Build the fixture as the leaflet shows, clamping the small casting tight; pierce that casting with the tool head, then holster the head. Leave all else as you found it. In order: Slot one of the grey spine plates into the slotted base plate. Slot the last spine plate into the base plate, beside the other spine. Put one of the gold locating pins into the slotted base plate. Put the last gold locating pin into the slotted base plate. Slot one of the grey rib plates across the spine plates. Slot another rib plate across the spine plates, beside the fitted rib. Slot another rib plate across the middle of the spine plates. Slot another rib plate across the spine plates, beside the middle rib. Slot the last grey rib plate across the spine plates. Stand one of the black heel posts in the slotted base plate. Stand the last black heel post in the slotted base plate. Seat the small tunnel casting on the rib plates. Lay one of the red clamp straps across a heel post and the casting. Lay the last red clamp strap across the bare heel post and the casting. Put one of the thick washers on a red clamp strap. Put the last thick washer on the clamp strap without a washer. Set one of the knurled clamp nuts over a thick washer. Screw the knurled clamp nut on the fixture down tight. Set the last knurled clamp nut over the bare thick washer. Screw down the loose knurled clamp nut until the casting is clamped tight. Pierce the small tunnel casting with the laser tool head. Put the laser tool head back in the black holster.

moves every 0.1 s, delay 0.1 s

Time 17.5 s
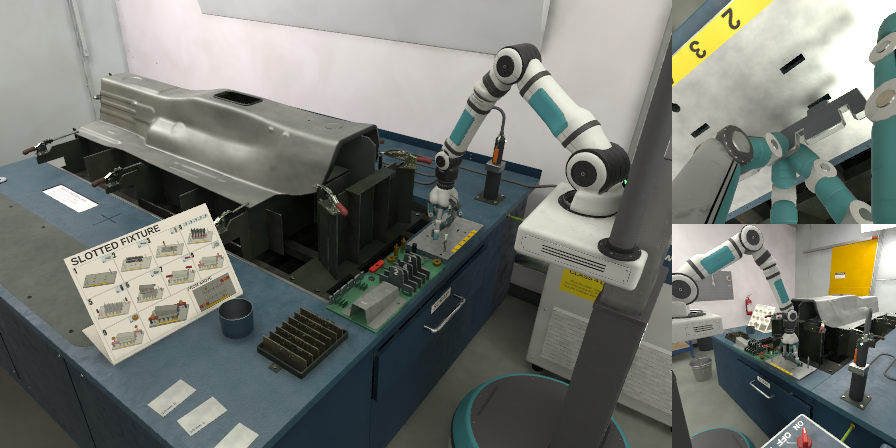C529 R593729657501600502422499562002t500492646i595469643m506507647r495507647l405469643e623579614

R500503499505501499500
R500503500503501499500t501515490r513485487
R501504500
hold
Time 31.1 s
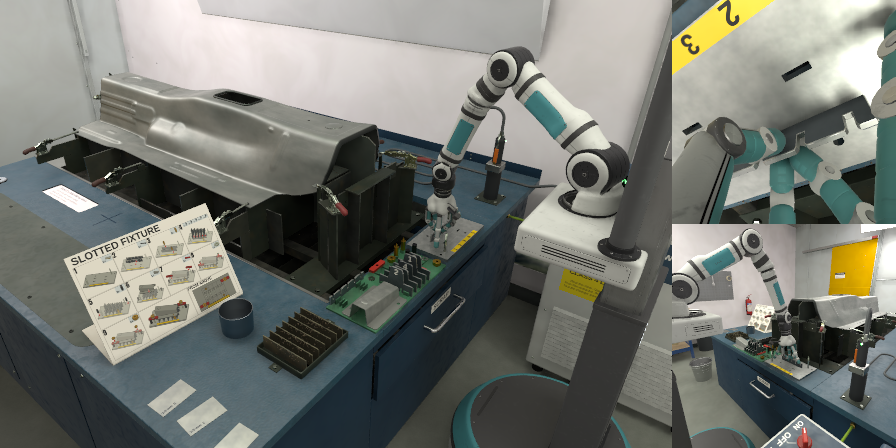C529 R592733656505599514417497555011t500486645i598468641m507511646r491510647l401468641e618580612

Rt500500501i512496490l491497492
Rl494498494
Rl493498494
Ri504499497l493498494
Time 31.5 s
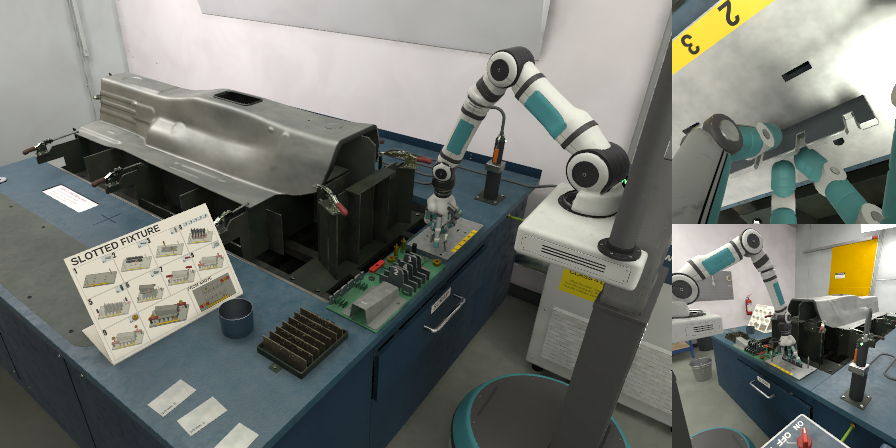C529 R592733656505599514417497555016t500484647i610464632m509513646r490513647l393465634e618580612

Rl496499496
R501498499l498499498
R501494499i501500499l499500499
R501488500
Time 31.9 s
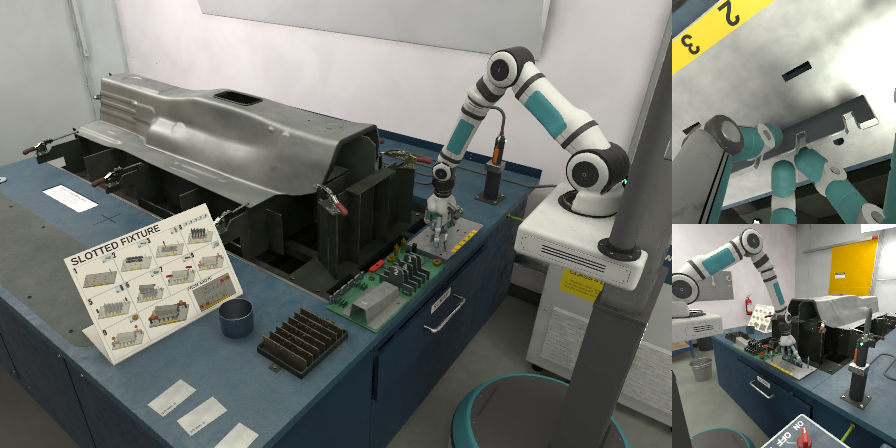C529 R592733656505599514417497555016t500484647i611464631m509513646r490513647l387463629e618580611

R501480500
R500472499t500501500m500499500r501499500
R497468496
R492468491
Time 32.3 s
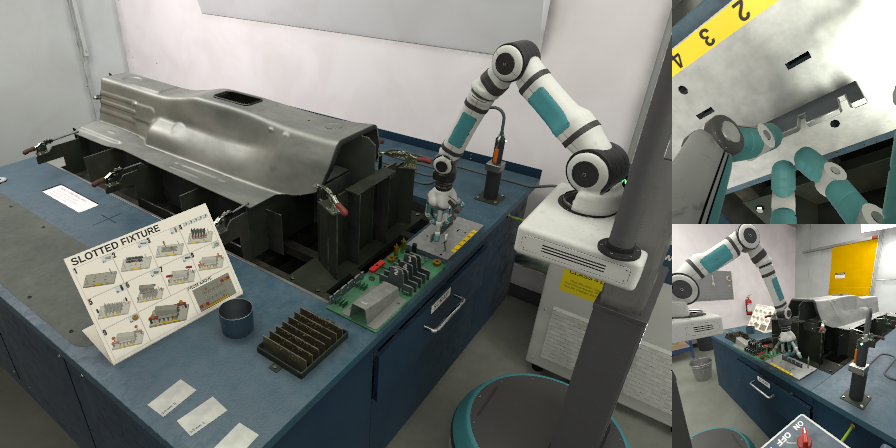C529 R592725656505599514417497555016t500484647i611464631m509513646r490513647l387464629e621574608

R482477479499501500500
R472487468498502500500
R465493462498501501500
R462495459498501501500
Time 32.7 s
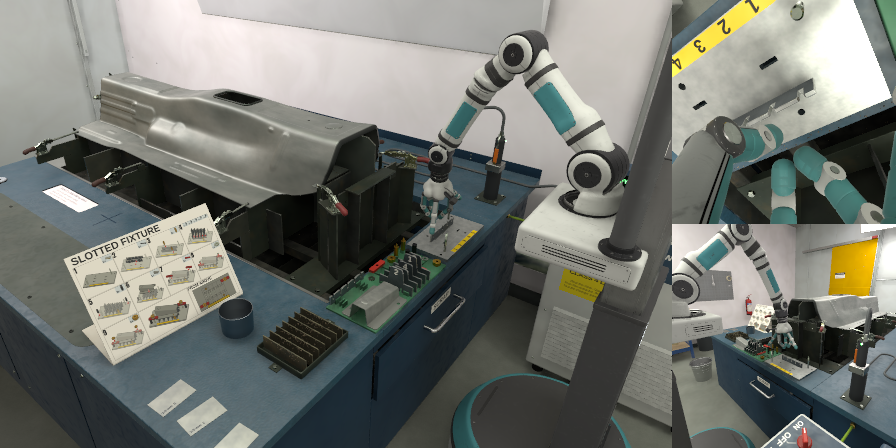C529 R582715645505599512418497557014t500485647i611464631m509512646r491512647l387464629e618567597

R461496458498501501500
R461496458497501501500
R461496458497501502500
R462497458497501501500
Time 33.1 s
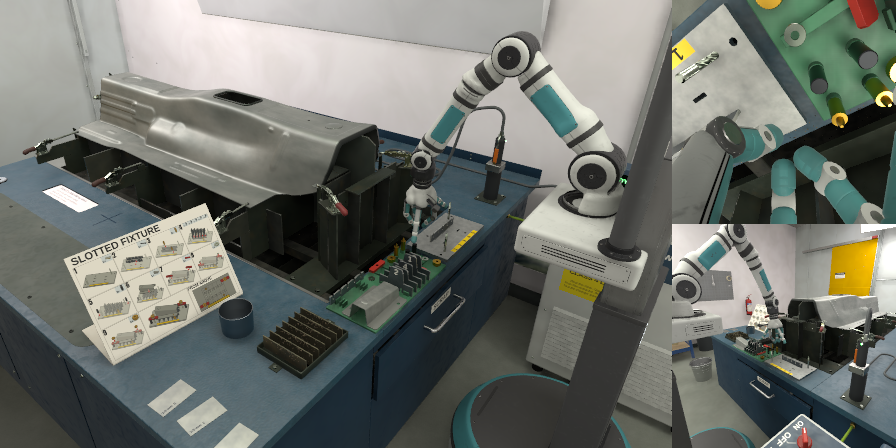C529 R565713627504599509419498558014t500485647i611464631m509512646r491512647l387464629e611568588

R462496458498501501500
R462496458498501502500
R462496458497501502500
R462496458497501501500
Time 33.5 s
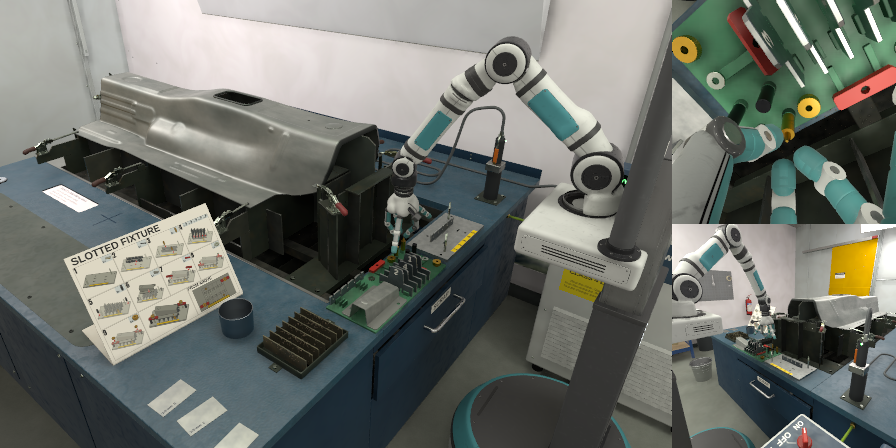C529 R548712609503600507420498560014t500485647i611464631m509512646r491512647l387464629e603570579

R461496458497501501500
R461496458498501502500
R462496459498501502500
R463496459497501501500
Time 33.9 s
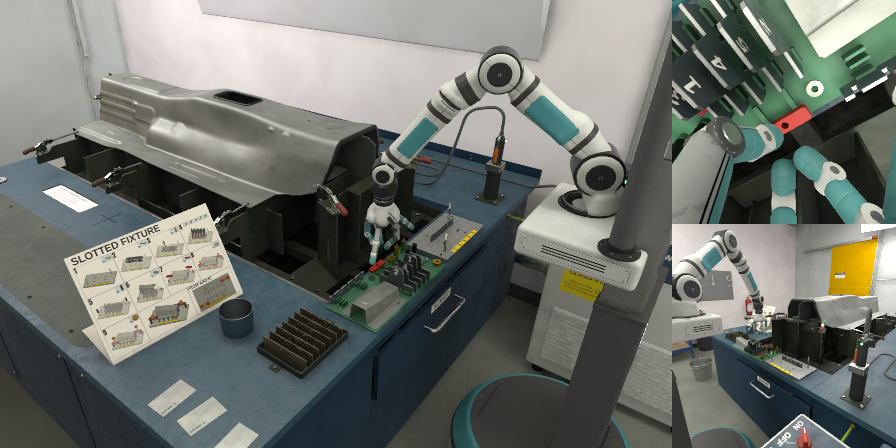C529 R532711592502600504421499561014t500485647i611464631m509512646r491512647l387464629e598573572

R463496460497501501500
R466497462498501502500
R475502472
R485508483499500501500
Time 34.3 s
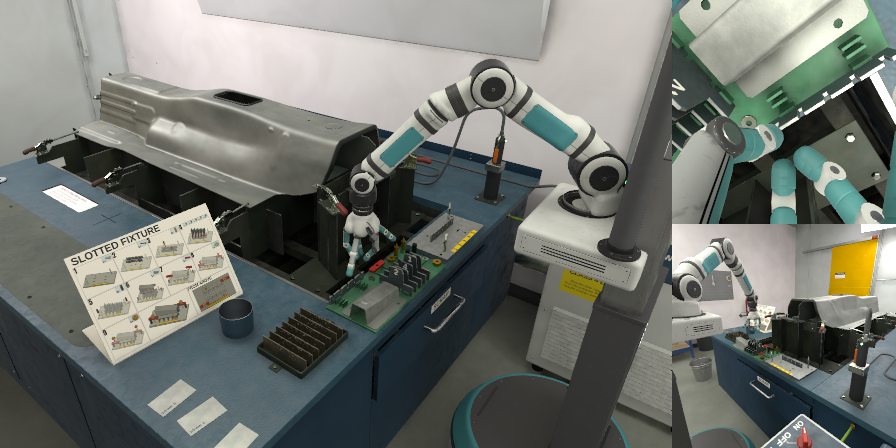C529 R516710575501600501422500562014t500485647i611464631m509512646r491512647l387464629e592580564

R494512493
R500513498
R501507500
hold
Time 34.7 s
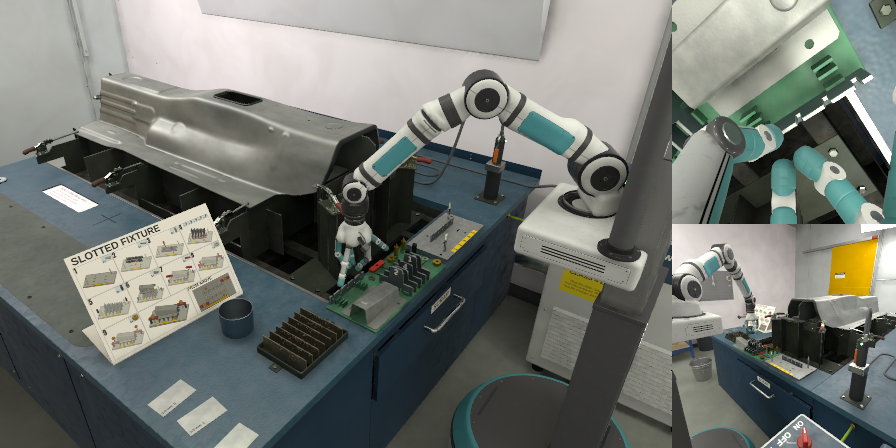C529 R512715570501600500422500562014t500485647i611464631m509512646r491512647l387464629e588585562

hold
R502499501
hold
hold
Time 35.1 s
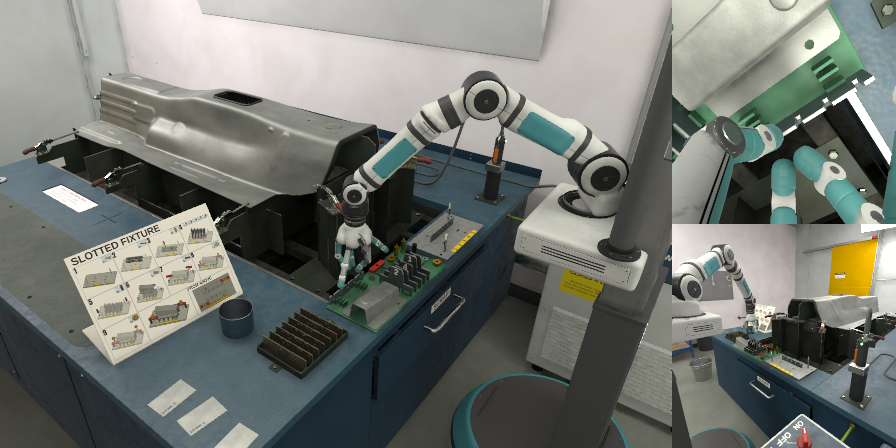C529 R512716570500600500422500562014t500485647i611464631m509512646r491512647l387464629e588585562

hold
hold
R502499500
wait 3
R500504504
R499512508
R497522512
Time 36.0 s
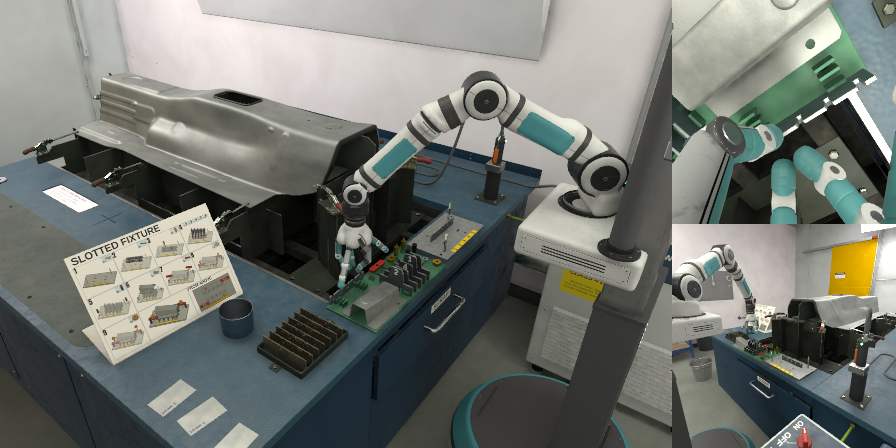C529 R512717571500600500422500562014t500485647i611464631m509512646r491512647l387464629e587587563

R496527514499500501500
R497527510
R499522505
R501516501
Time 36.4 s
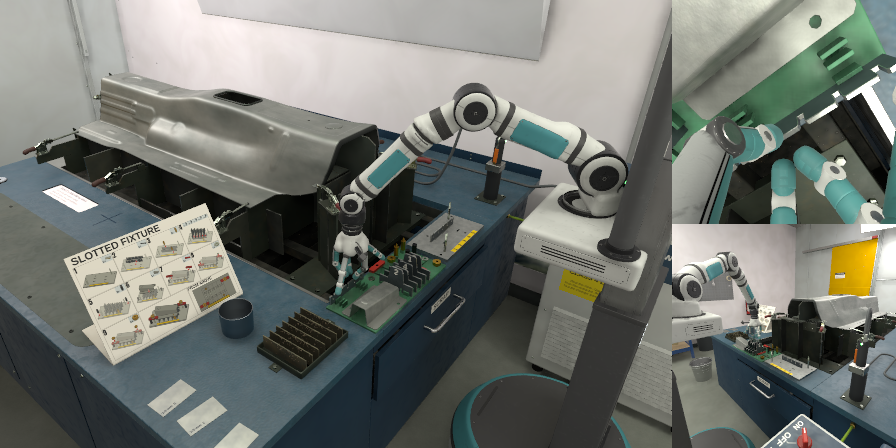C529 R510729576500600499422501562014t500485647i611464631m509512646r491512647l387464629e583596566

R502510500
hold
R501500500
hold
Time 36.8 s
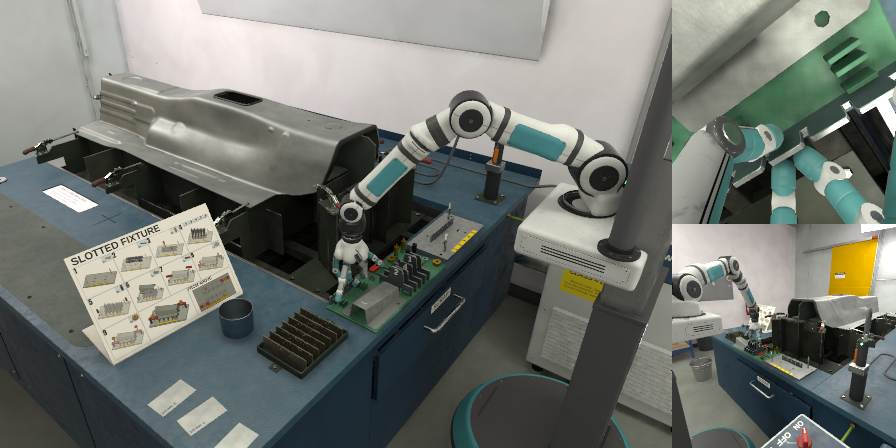C529 R510733576500600499422500562014t500485647i611464631m509512646r491512647l387464629e582598566

Rt500504500m498498500r503497500
Rt500505500m497496500r503496500
Rt500506500r504495500
Rt500506500m497496500r504495500
Rt500503500m496496500
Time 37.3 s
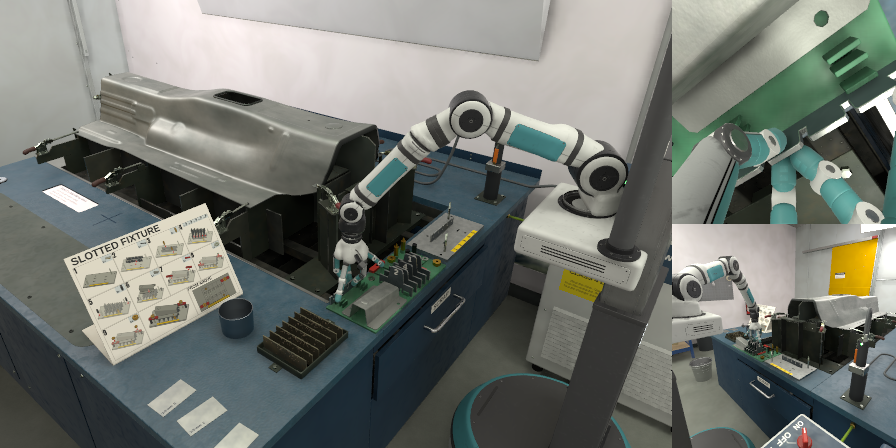C529 R510733576500600499422500562007t500490647i611464631m508510647r493509648l387464629e582598566

Rt500503499m498499499r503497498
Rt500509494i500499500m495494495r506492494l503501502
Rt500515490i497501503m492490491r509488490l506502505
Rt500518487i494502505m490487489r511485487l506502505
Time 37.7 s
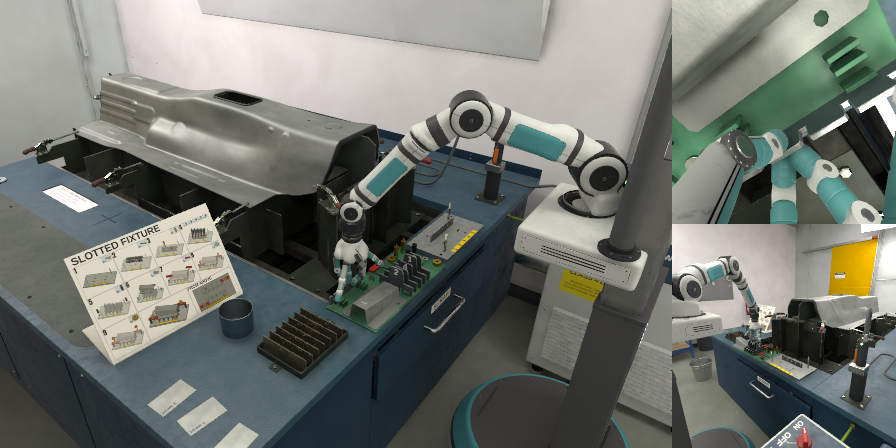C529 R510733576500600499422500562003t500492647i611464631m507508647r494508648l389464631e582598566

Rt500517488i492503506r511485488l506502505
Ri494502505l506502505
Ri494502504l506502504
Ri494502504m491488491l506502504
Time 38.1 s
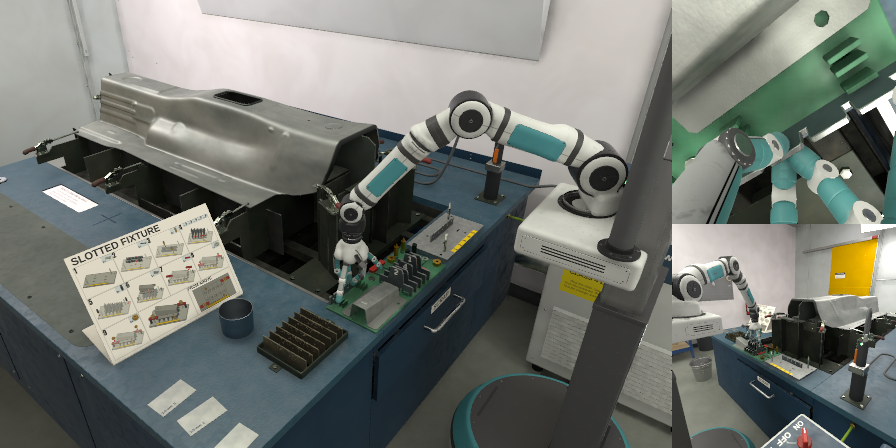C529 R510733576500600499422500562002t500492646i604466637m506508646r495508647l396467637e582598566

Ri495502504l507502504
Ri494502504l507502504
R501495500i496501502l507502504
R501491500i499500500l505502503
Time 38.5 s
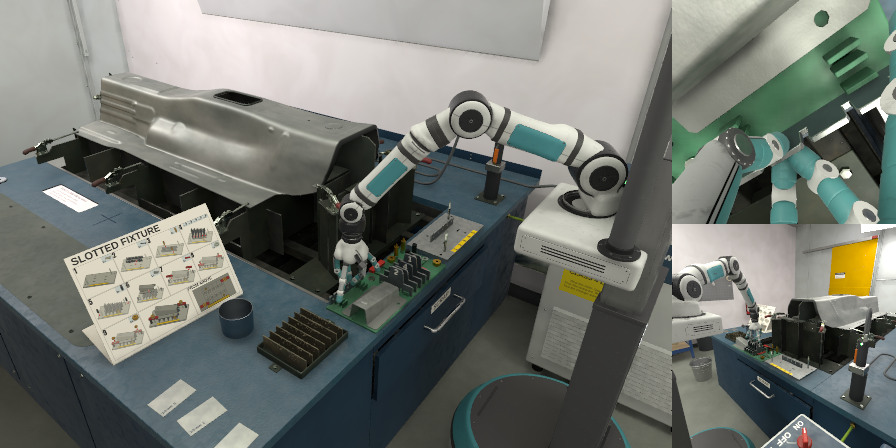C529 R510733576500600499422500562002t500492646i596469642m507508646r495508647l404469641e582598566

R501484500i499500500l505501503
R502476500i497501501m490488491l504501502
R502466501
R503456502i496501502r510485489
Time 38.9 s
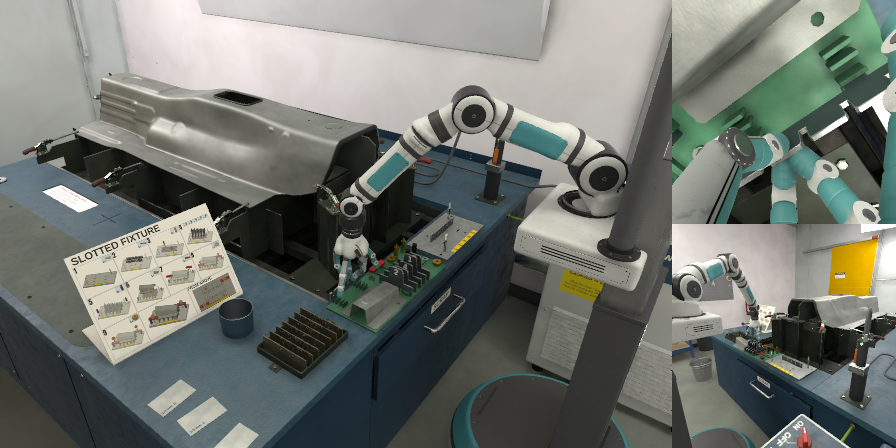C529 R510727576500600500422500562002t500492646i594469643m507508646r495508647l409470644e584594566

R508457506i496501502
R515466512
R525480521
R535491529
